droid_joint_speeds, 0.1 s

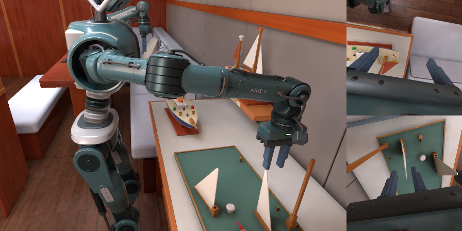R joints 105 55 -118 68 104 -80 -89, 531 -447 223, 0 0 -100, -99 -14 0, 32. L joints 88 123 -59 130 -69 111 -168, 174 458 360, 1 -1 -100, 0 100 -1, 110. Torso joints 483. Base. Camera 197 -957 629, 9 89 -44, 100 -9 2

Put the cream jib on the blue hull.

[-0.08, 0.00, 0.01, -0.02, -0.01, 0.06, -0.01, 0.71, 0.00, -0.01, 0.00, 0.00, 0.00, 0.00, 0.00, 0.00, -0.001, 0.000, 0.000, 0.00]
